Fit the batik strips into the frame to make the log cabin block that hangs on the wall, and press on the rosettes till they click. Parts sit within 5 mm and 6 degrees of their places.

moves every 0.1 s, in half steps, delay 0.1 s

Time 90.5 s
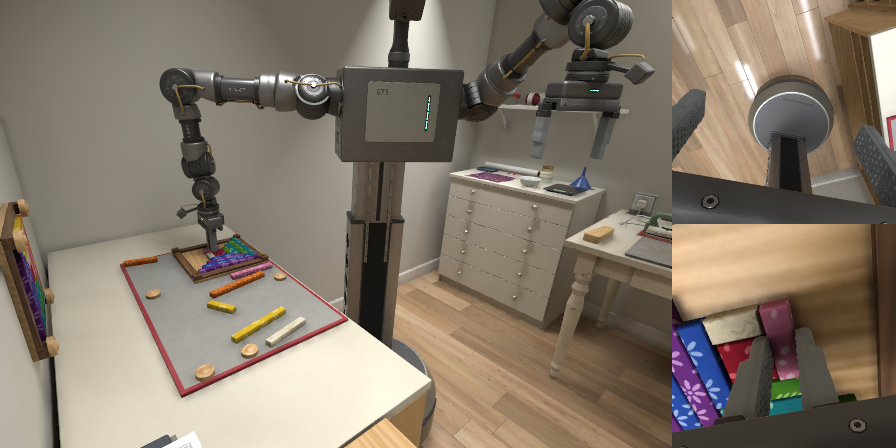C520 R396630533500600500438500579018e387497530 L608524417500600500401500488110e634447475

hold
hold
hold
R500500500500500500511
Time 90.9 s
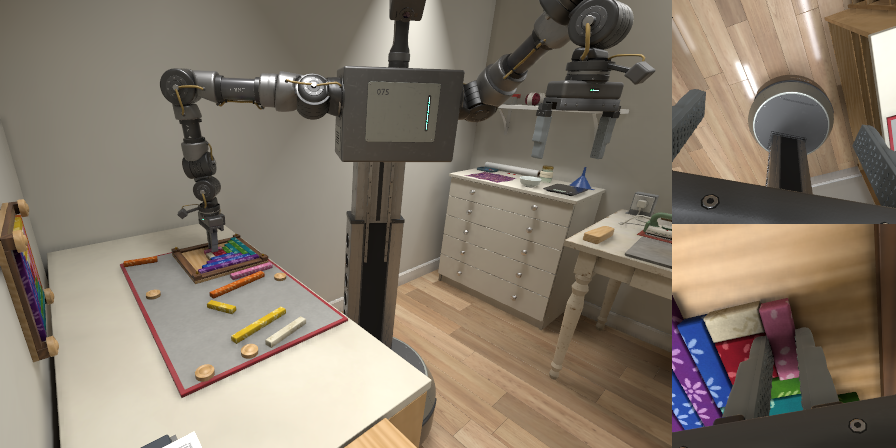C520 R397630533500600500438500579018e387497530 L608524417500600500401500488110e634447475

hold
hold
hold
hold
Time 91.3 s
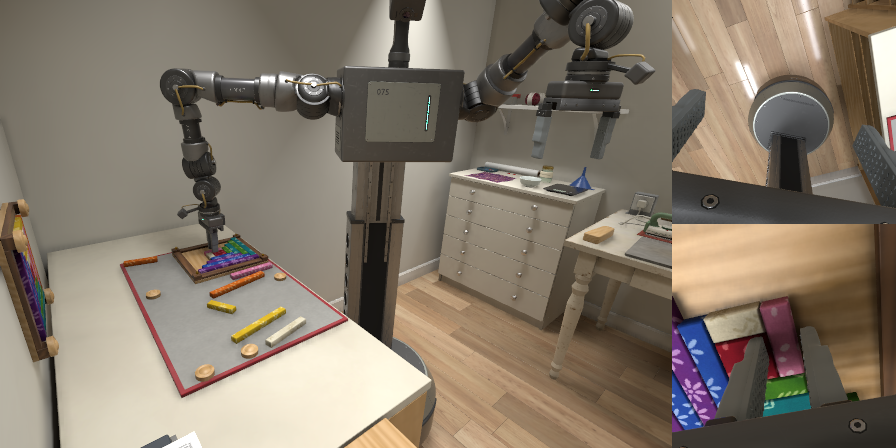C520 R397630533500600500438500579029e387497530 L608524417500600500401500488110e634447475

hold
R502484494
R505458486500504500500
R514448463500514500500
R525462437500526500500
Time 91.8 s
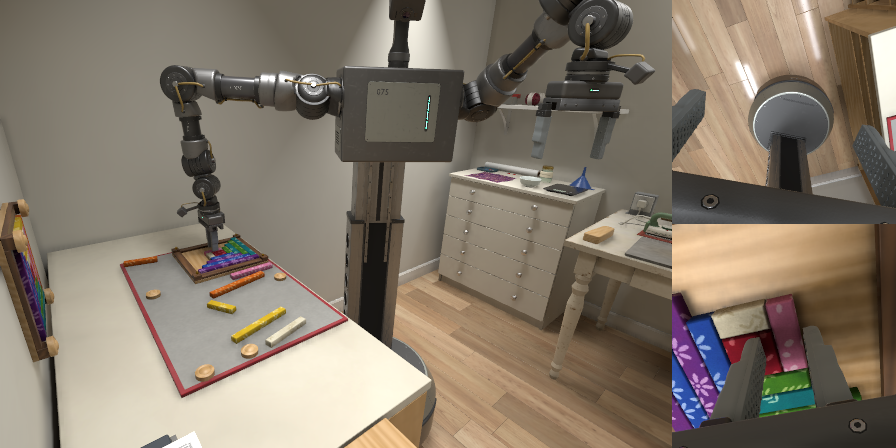C520 R397626531500600500439500579029e388494532 L608524417500600500401500488110e634447475

R534482414500532500500
R535494400500534500500
R537500396500536500500
R537502396500536500500
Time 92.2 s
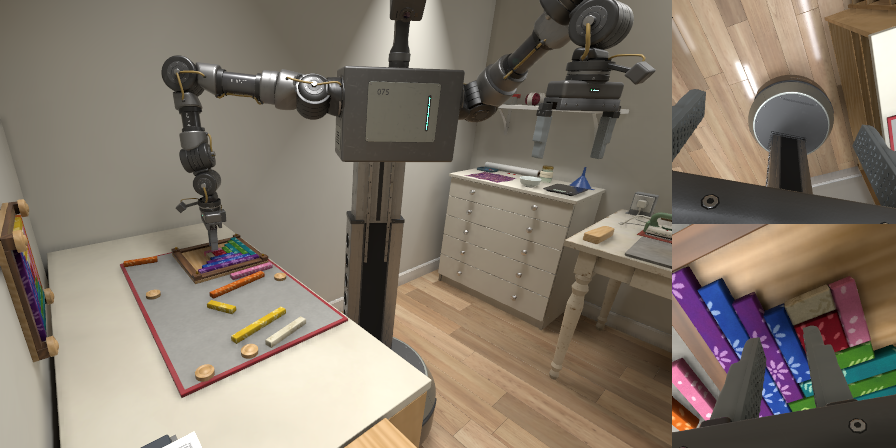C520 R403621516500600500456500590029e388492532 L608524417500600500401500488110e634447475

R539500396500536500500
R539500398500536500500
R539500398500536500500
R537500398500534500500
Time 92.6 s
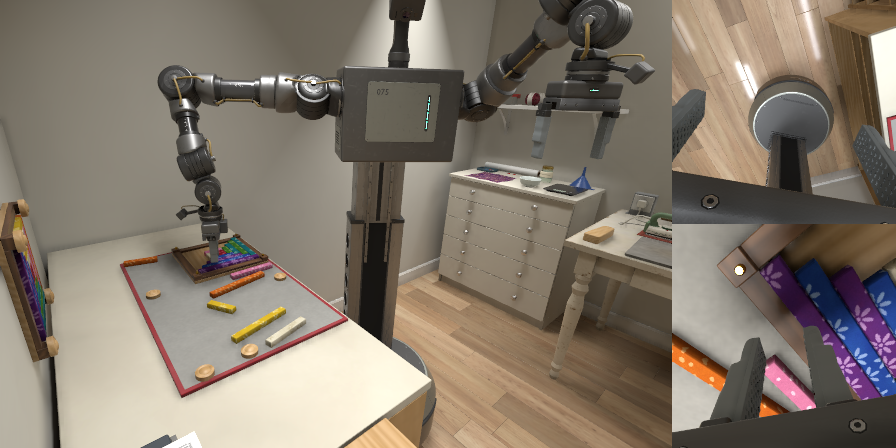C520 R411621496500600500479500598029e388500524 L608524417500600500401500488110e634447475

R537500396500534500500
R537500396500536500500
R539502398500536500500
R539504398500536500500e526544421
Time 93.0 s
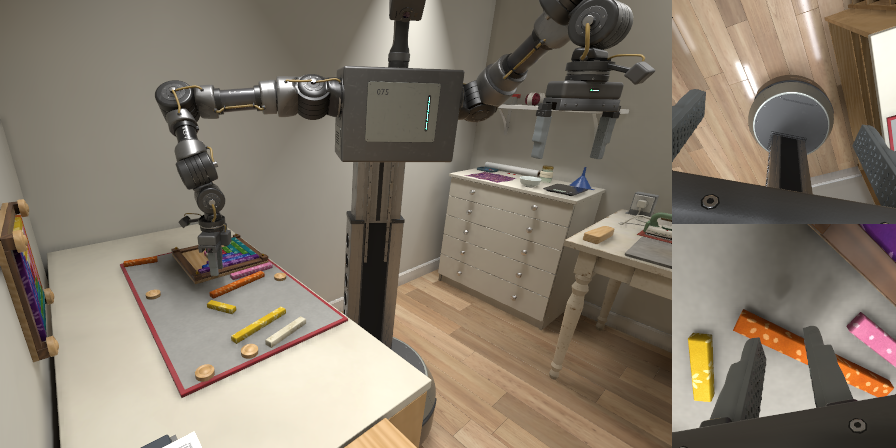C520 R419621475500600500503500600029e390511512 L608524417500600500401500488110e634447475

R538506406500536500500
R530508418500534500500
R521510445500528500500
R511506473
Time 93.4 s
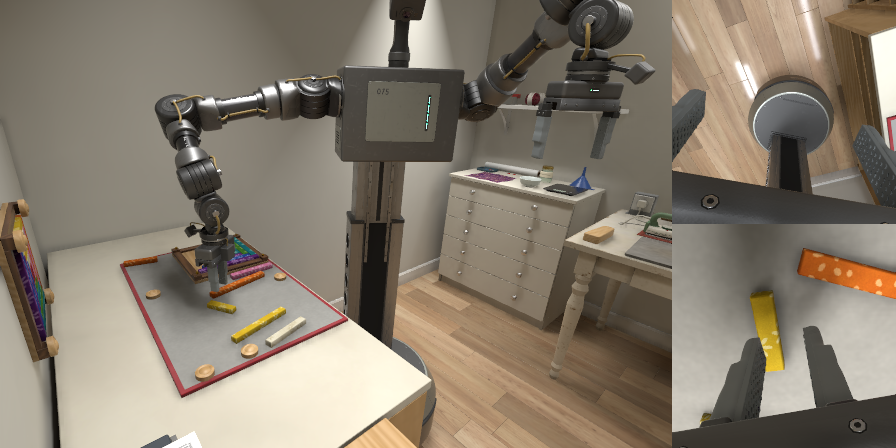C520 R426622457500600500527500596029e396519497 L608524417500600500401500488110e634446475

hold
hold
R500500502500500500500
R500504500
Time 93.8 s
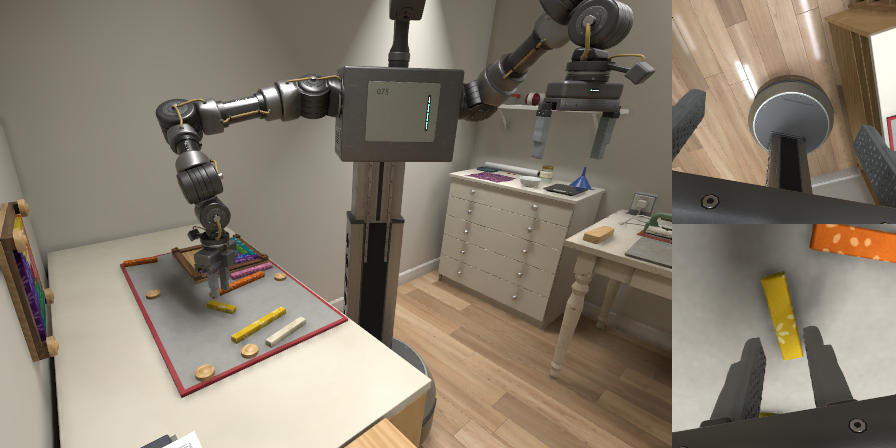C520 R428623453500600500534500594029e397520495 L608524417500600500401500488110e634446475

R498528500
R498550500
R498552502
R500538502
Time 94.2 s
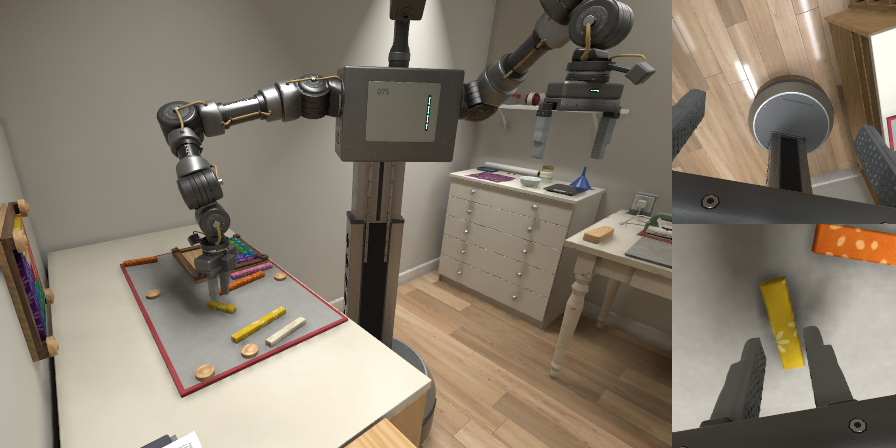C520 R427628453500600500534500594029e398523494 L608524417500600500401500488110e634446475

R500518502
hold
hold
hold
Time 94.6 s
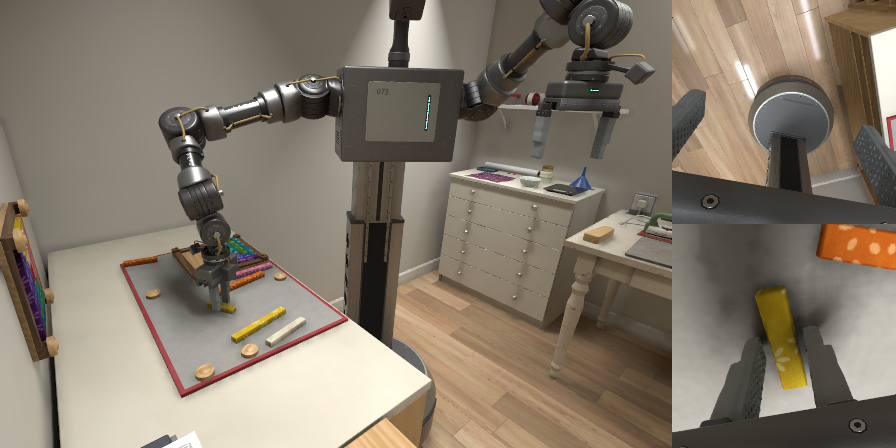C520 R427633453500600500534500594029e399525493 L608524417500600500401500488110e634446475

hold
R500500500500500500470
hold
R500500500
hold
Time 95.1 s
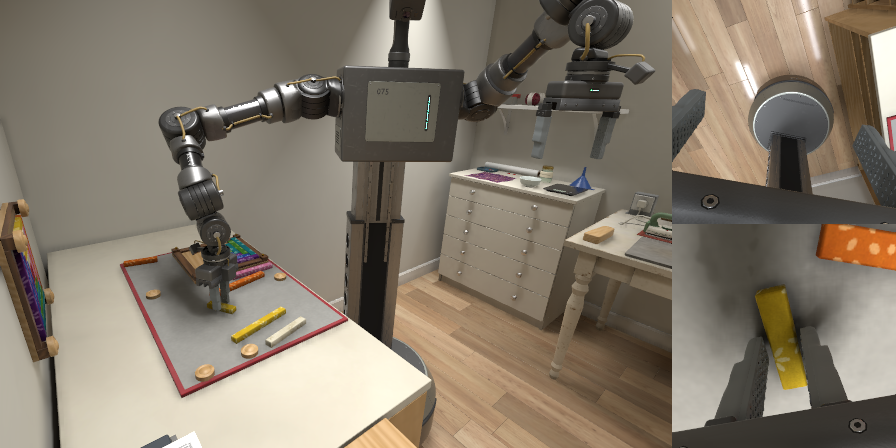C520 R427633453500600500534500594019e399525493 L608524417500600500401500488110e634446475

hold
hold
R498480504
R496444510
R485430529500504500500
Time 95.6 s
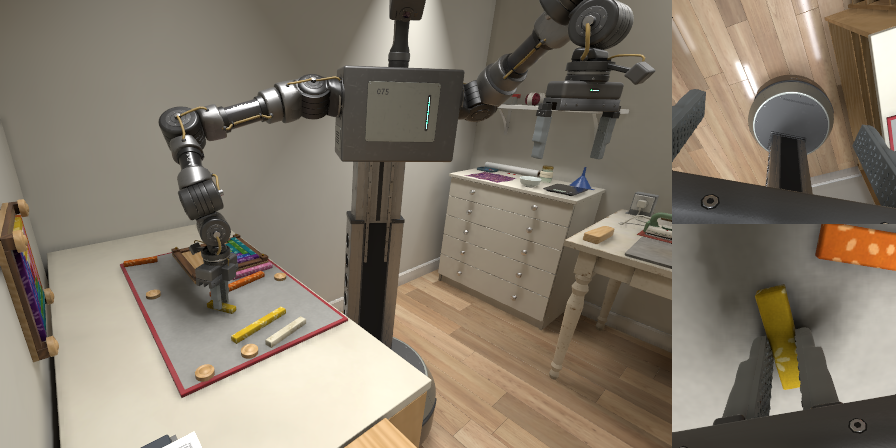C520 R427632454500600500534500594018e399525493 L608524417500600500401500488110e634446475

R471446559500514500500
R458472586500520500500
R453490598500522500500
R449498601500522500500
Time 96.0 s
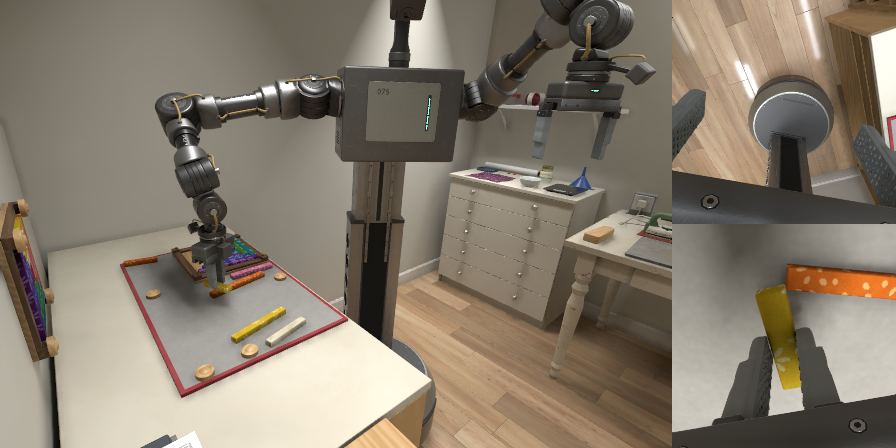C520 R422622464500600500541500591019e393516504 L608524417500600500401500488110e634446474

R449500601500524500500
R451498600500524500500
R453498602500522498500
R449498603500522498500e493448562
